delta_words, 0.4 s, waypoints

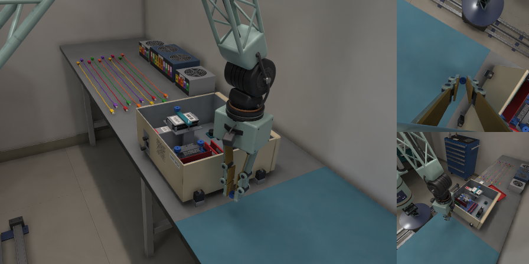R 125 610 705, 0 100 0, -77 0 64, 21. Base. Camera 1512, 2 52 85, 100 -5 0

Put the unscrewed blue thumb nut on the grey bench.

R down 68 cw 10 close 7
